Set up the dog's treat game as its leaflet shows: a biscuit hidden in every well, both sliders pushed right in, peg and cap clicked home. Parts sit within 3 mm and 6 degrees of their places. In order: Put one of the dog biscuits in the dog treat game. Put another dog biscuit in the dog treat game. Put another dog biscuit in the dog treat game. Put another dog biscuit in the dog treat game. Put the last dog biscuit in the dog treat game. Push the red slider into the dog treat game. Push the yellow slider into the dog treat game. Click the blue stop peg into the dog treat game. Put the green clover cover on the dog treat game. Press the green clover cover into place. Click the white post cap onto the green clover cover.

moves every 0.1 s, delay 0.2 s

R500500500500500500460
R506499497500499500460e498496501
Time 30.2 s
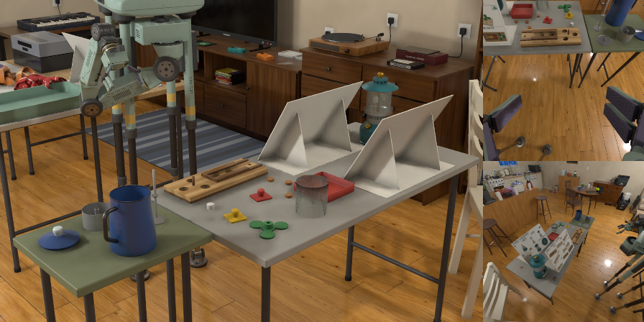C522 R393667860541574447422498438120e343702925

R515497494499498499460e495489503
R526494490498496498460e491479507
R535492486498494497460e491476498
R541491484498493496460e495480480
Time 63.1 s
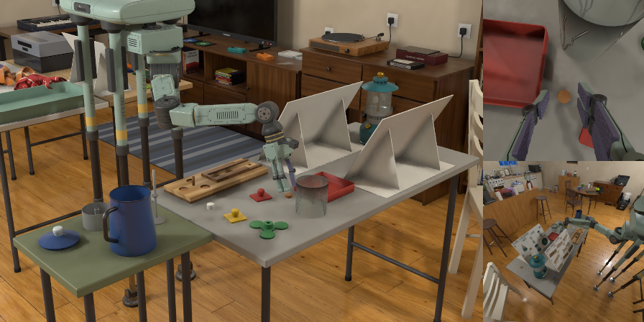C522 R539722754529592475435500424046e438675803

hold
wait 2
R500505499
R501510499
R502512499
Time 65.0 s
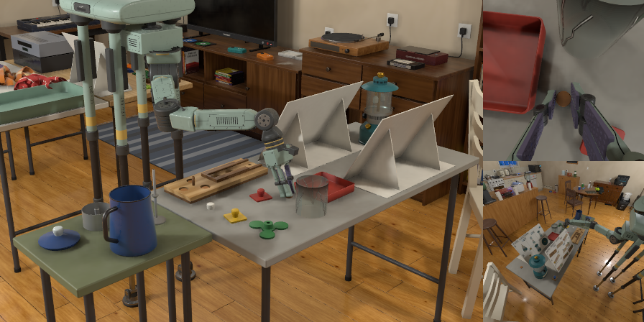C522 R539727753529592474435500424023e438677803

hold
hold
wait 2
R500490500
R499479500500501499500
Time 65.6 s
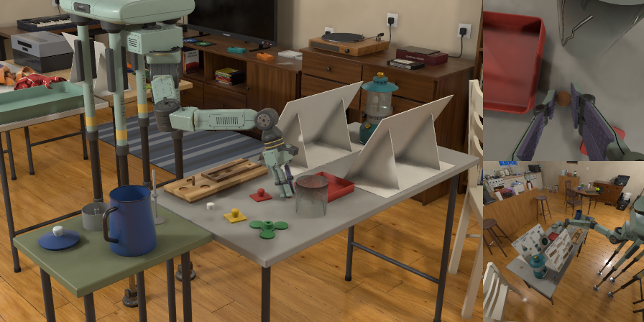C522 R539727753530592474435500424023e438677803

R494467502498501497500
R487464505495501494500e474493496
R474472511492502491500e453505498
R462482517490502489500e436516503
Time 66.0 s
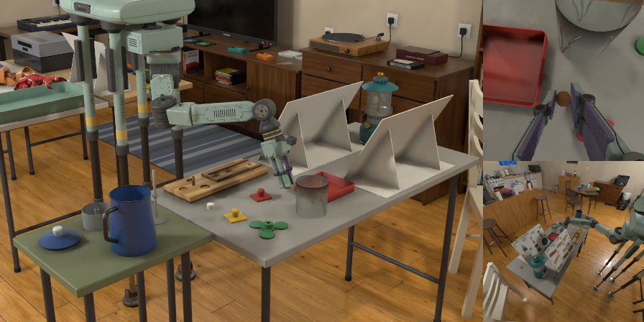C522 R538716754532590472434500425023e435674802

R457491520490502488500e432520509
R456495522492502490500e438520514
R455498522496501495500
R454500522500501500500
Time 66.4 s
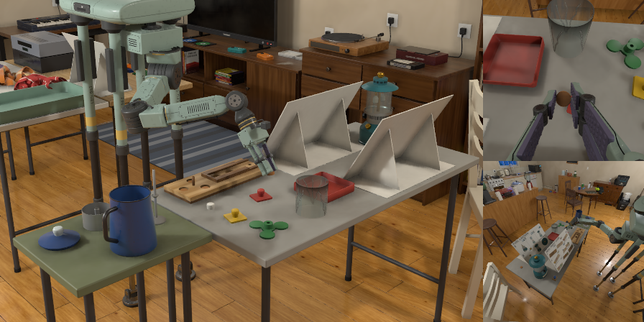C522 R521709761545579457431500427023e410679804

R453502523505502505500
R453503523509502509500
R454503522512502512500
R453504522513502513500
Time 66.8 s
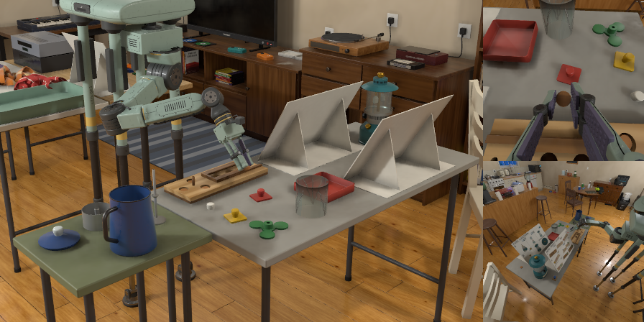C522 R501709771543580457429500429023e390683811

R458507520511501510500
R465511517508501507500
R480514510504500504500
R493516503
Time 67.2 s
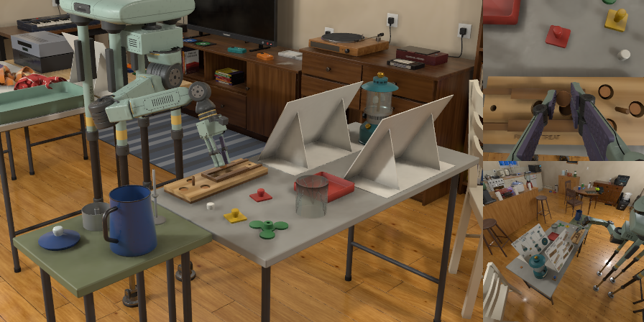C522 R483711780530591470428501431023e380679815

R499511500501500501500
R500504500
hold
hold
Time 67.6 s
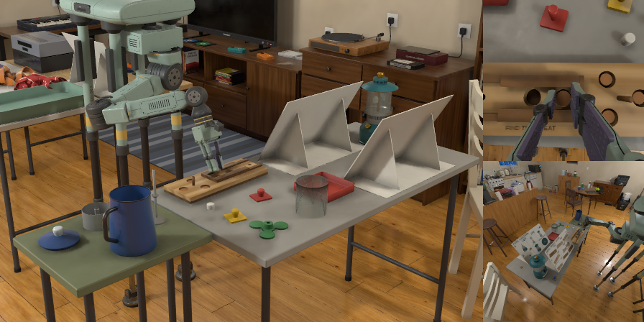C522 R479716782527592472428501431023e376681817

R500504500
R500508500
R500509500
R500508500499500501510
R500504500499500501509
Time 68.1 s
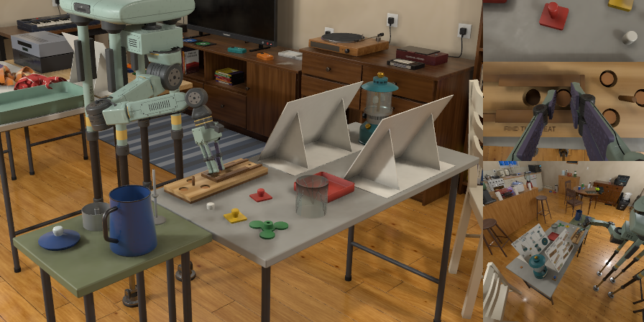C522 R479718782527592472428500431023e376682818

R500501500500500500500
hold
hold
hold
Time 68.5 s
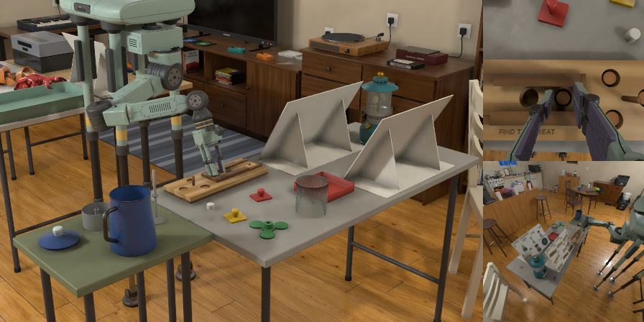C522 R479720782526592471428499431032e376682818

R500489500500501500500
R500476500499502500500
R500462500497506499500
R500453499495510498500
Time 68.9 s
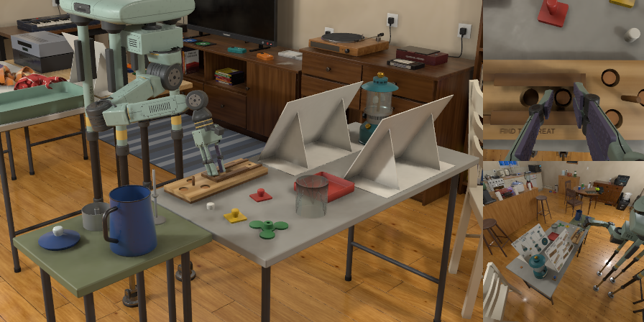C522 R479718782527592472427500432032e376681817

R500447499494511498500
R500447500494511498500
R500445499493512498500e510468493
R500445499493513498500e514467493
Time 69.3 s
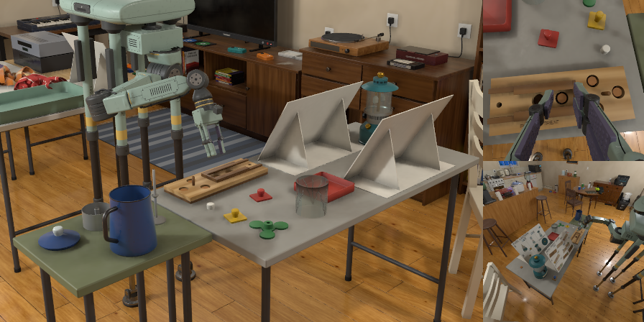C522 R479699782525589462419497441032e378671815

R499445498494513498500e509456498
R497446498494513498500e504443506
R494445496493514498500e499437514
R490448494492514497514e499447517
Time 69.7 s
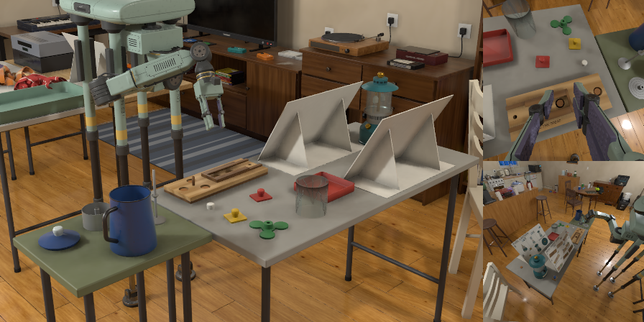C522 R479675782519584450410495458032e382655813

R484450491491515497500
R477456488491516498500
R469461483492516497500
R463468481492515497500
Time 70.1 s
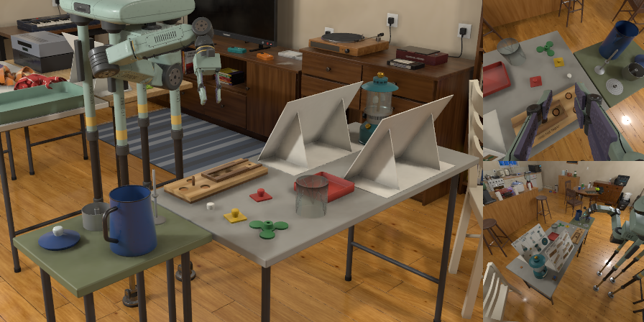C522 R474652779510577437402495479040e382632819

R457478478492515498500
R456487478493513498500
R463494481494510499500
R474498487496507499500
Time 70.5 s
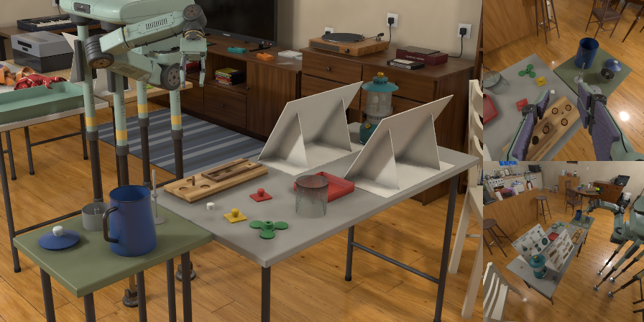C522 R459638771497569428400498502046e376626826

R486500493498504500500
R495500498499502500500
R500500500
hold
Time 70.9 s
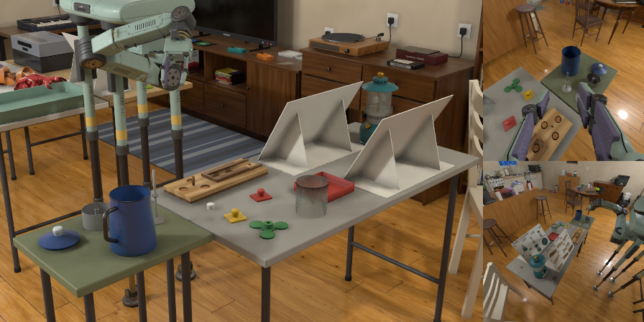C522 R446636766490565424401500513046e370628830

hold
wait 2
B500501500
B501503500
B501505500
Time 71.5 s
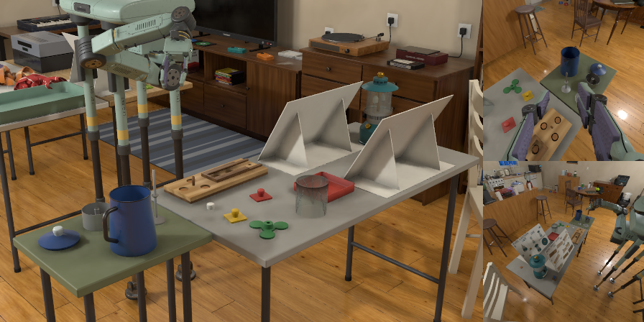C522 R446636766489564424401500514046e370628830

B502507500
B502508500
B502510500
B502511500
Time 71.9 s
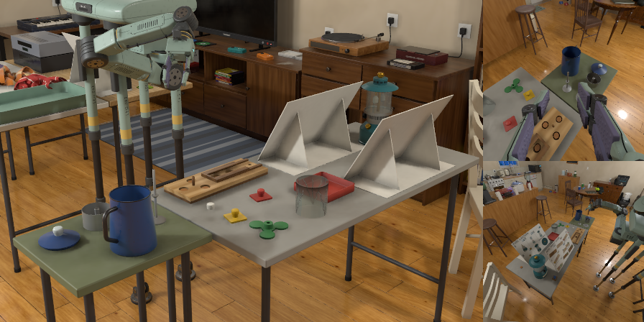C522 R449636767489564424401500514046e372628831

B503513500
B504514500
B504516500
B504517500
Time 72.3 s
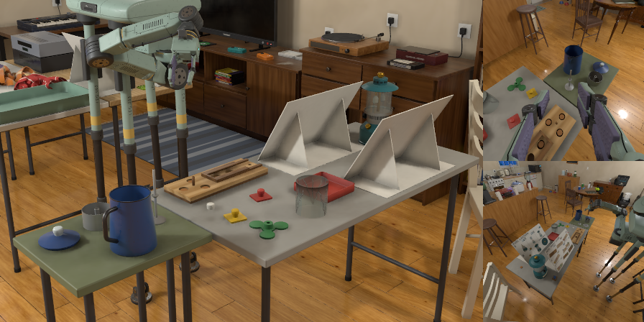C522 R453636769489564424401500514046e376628834

B504519500
B505520501
B506522501
B506523500
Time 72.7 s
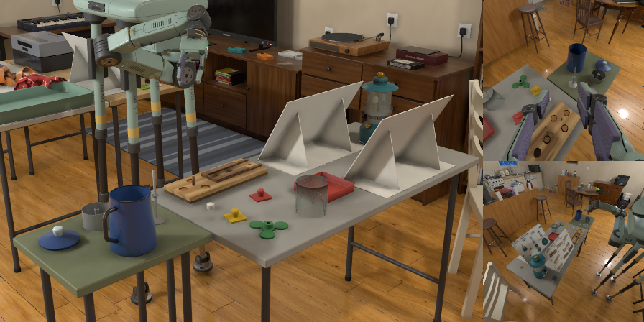C522 R460636773489564424401500514046e382628837

B506525500
B506527500
B506527500
B506528500
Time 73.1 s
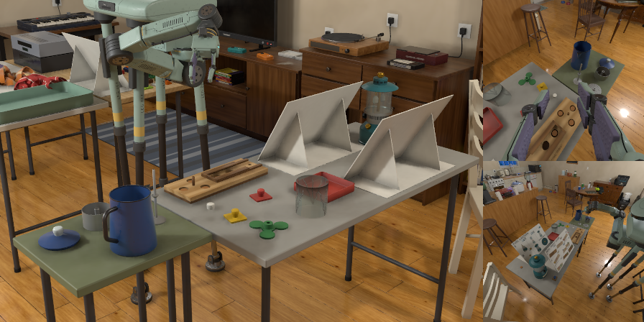C522 R470636779490564424401500514046e392628842

B507530500
B508532500
B508532500
B508533500
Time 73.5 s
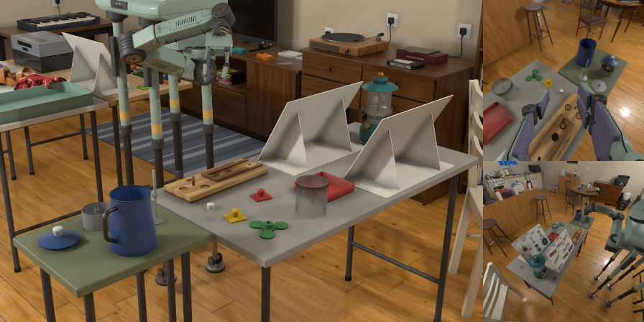C522 R481636785490564424401500514046e403628849

B508535501
B508536501
B509537500
B509537500
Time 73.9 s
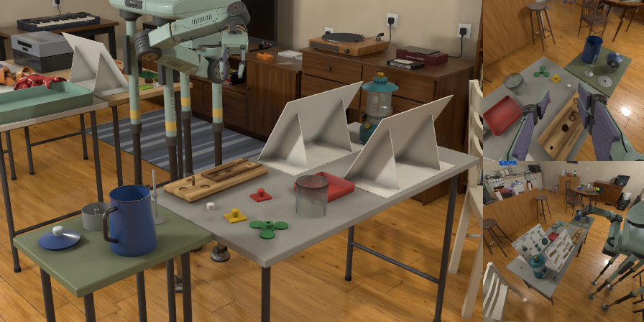C522 R495636793490564424401500514046e416628856

B509539500
B509540500
B510540500
B510542501
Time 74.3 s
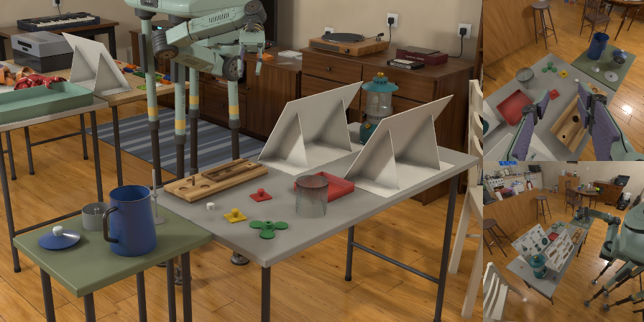C522 R509636801490564424401500514046e431628865

B510542501
B510543500
B511543500
B511544500
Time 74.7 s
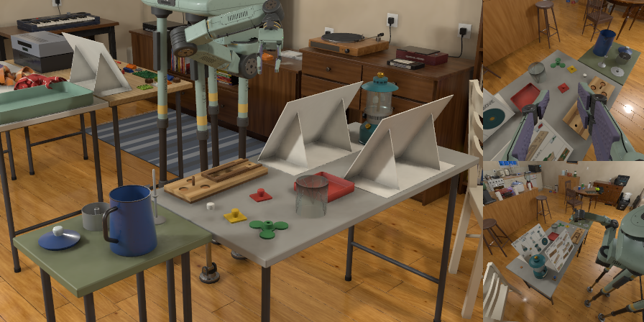C522 R526636811490564424401500513046e447628874

B511544500
B511546500
B510545501
B510546501
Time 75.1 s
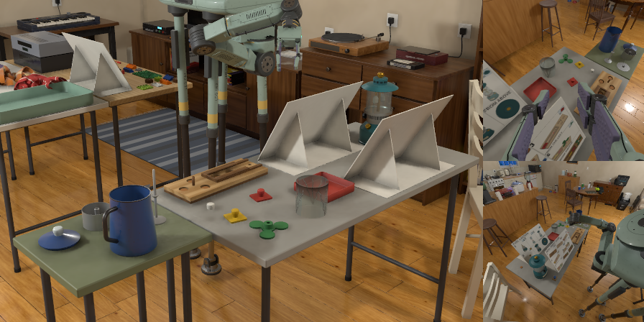C522 R543636820490564424401500514046e464628883

B511546500
B511547500
B511546500
B511546500
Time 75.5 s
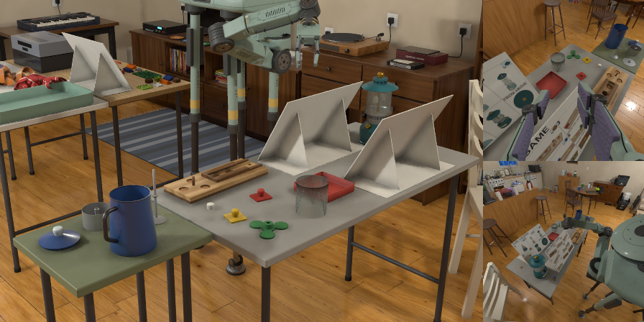C522 R561636831490564424401500513046e482628894

B511546500
B511547501
B511546501
B511547500
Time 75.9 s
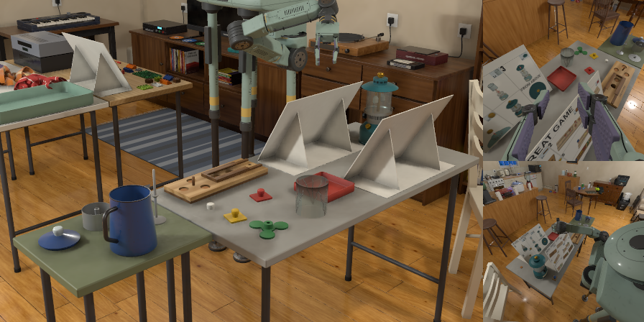C522 R580636841490564424401500513046e500628904

B511547500
B511546500
B511546501
B511546501
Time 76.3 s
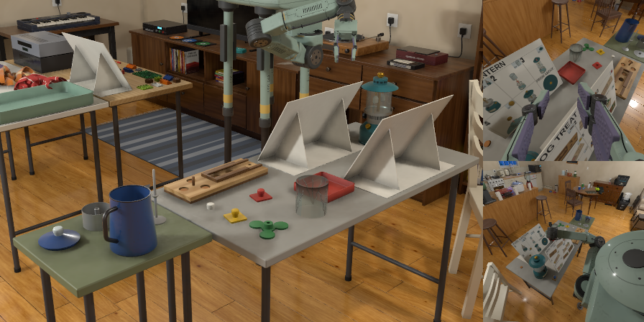C522 R598636852490564424401500513046e519628915

B511545500
B511546500
B511545500
B511544500
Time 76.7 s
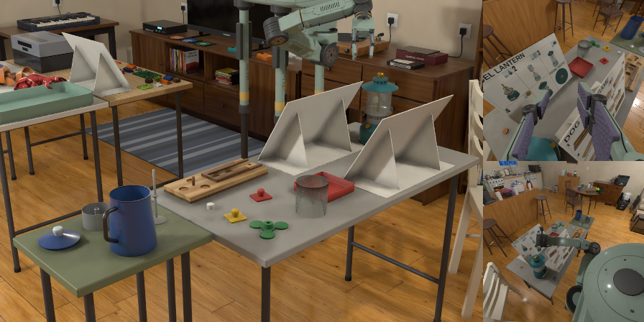C522 R616636862490564424401500513046e537628925

B510544500
B510542501
B510542501
B510542500
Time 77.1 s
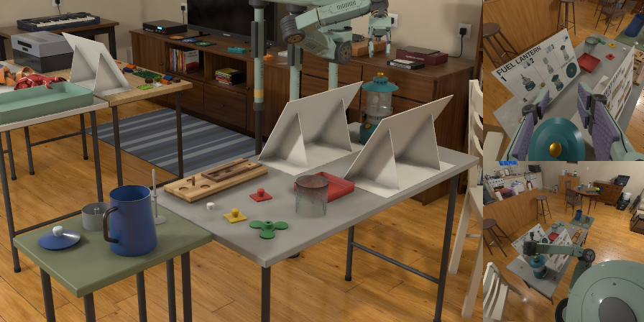C522 R634636872490564424401500513046e554628935

B510540500
B510540500
B509539500
B509539500
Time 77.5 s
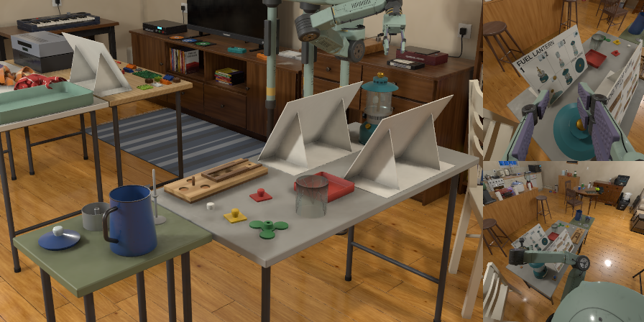C522 R650636882490564424401500513046e571628944

B509537501
B509536501
B508535500
B508534500
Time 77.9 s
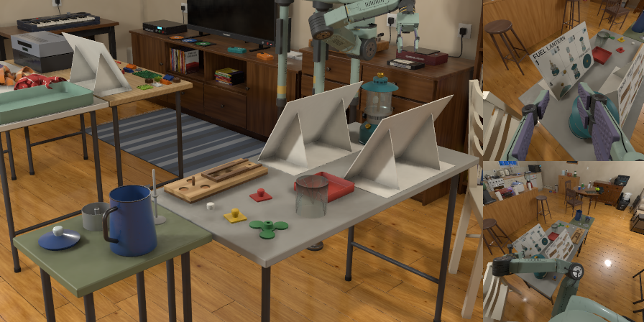C522 R665636890490564424401500513046e586628953

B508533500
B507532500
B507530500
B507529500
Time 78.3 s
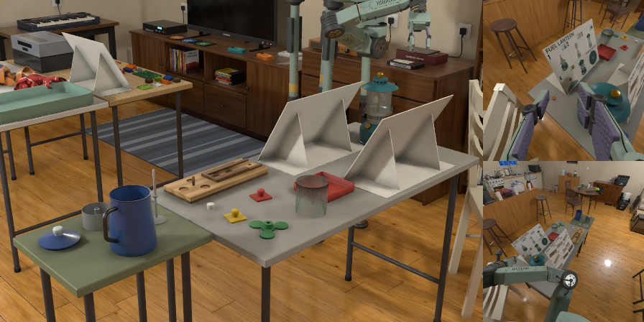C522 R678636898490564424401500513046e599628961

B507528500
B506526501
B506525501
B506524500
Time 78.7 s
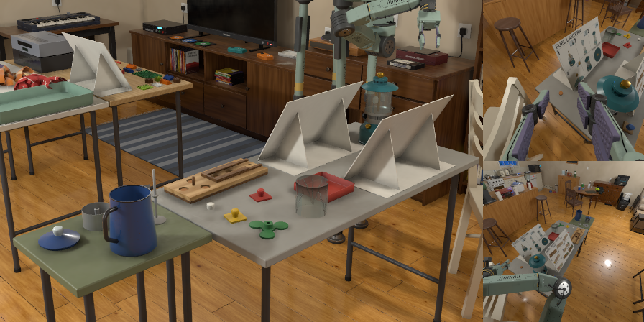C522 R689636905490564424401500513046e610628967

B505523500
B505521500
B505519500
B504518500
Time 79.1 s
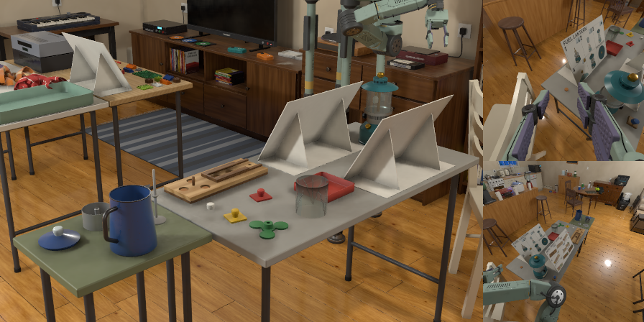C522 R699636910490564424401500513046e620628973

B504516500
B504515500
B503514500
B502512500
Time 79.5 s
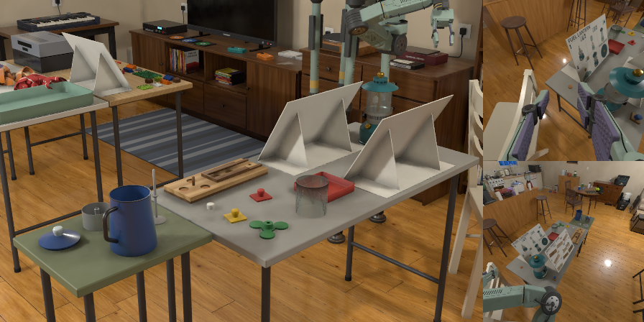C522 R705636914490564424401500513046e627628977

B502510500
B502509500
B502507500
B502505500
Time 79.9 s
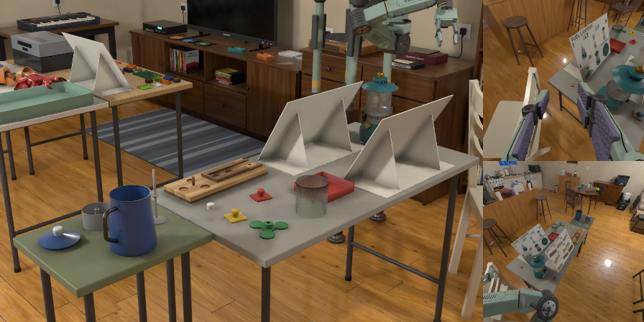C522 R709636917490564424401500513046e632628980

B501504500
hold
hold
hold
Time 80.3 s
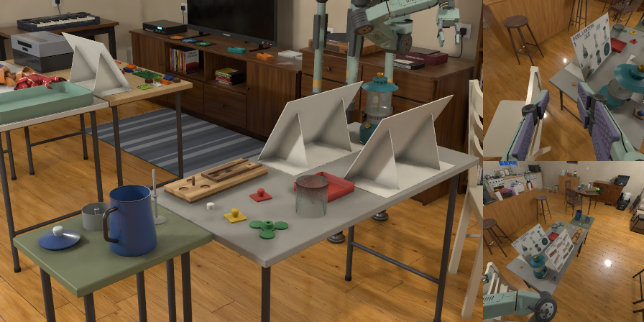C522 R711636918490564424401500513046e634628981

hold
hold
R498500489501501500500
R496500476502501499500
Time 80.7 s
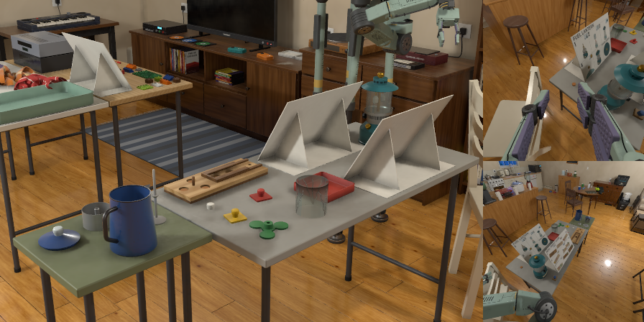C522 R711636918490564424401500513046e634628981

R495500463503502499500
R492501454503503499500
R491504449502503499500
R490509448500503499500
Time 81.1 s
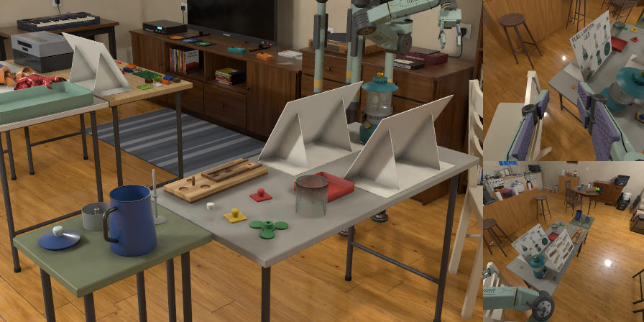C522 R710636905489567427401501515046e636628979

R489515449498503500500
R489521453497504500500
R488529457495504500500
R488536461495504501500
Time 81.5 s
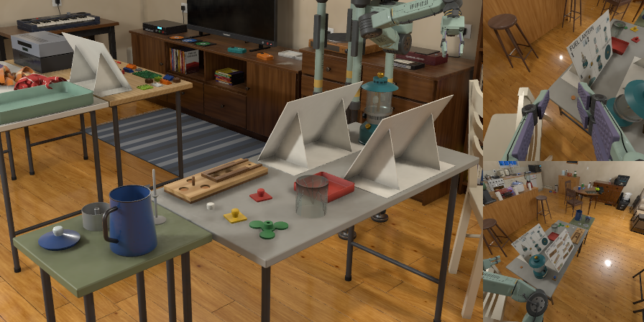C522 R705641883486568428402501520046e642631973

R487543467496504501500
R488546474498504500500
R489548481501503499500
R488552484504503499500
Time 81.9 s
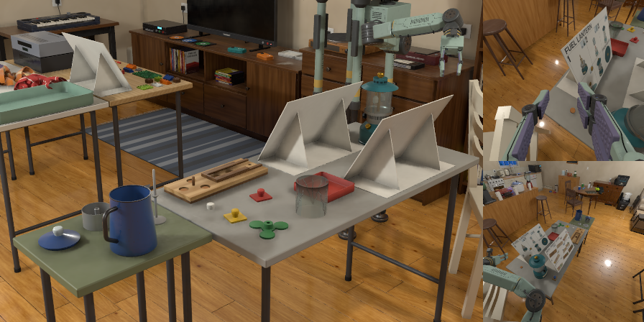C522 R699657868481564426404501526046e644640969

R489554489508503498500
R490553492511503497500
R491554494513503496500
R490555494515503495500
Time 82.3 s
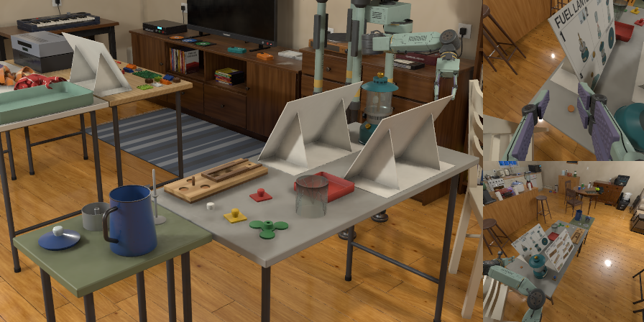C522 R694680861479571433405501531046e644650966

R490554494515503495500
R490554494515503495500
R491551495513503495500
R492543495509503497500
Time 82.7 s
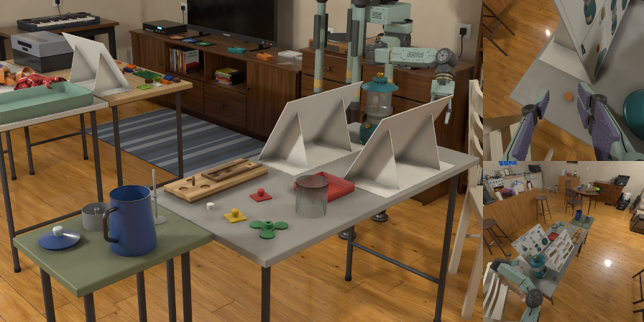C522 R690703859482585451407500536046e648660963

R493532496505502498500
R494520497
R496509498500500500500
hold
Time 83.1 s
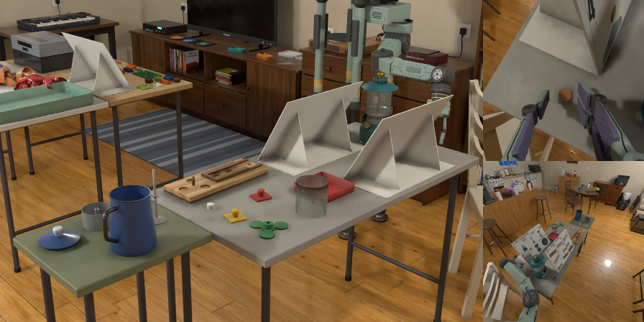C522 R687721857485591463408500539046e655668960

hold
hold
R499505499
R500511499
R500512499
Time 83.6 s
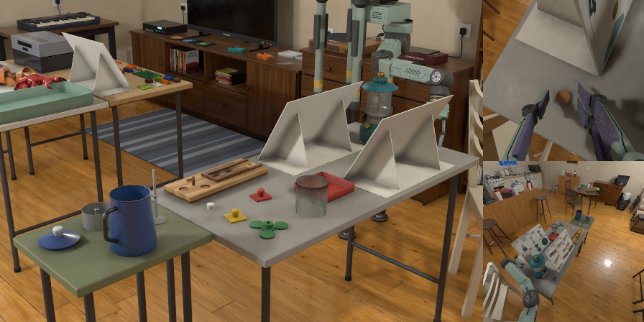C522 R686722856484591463408500539046e655669960

R500509498
R500504499
hold
hold
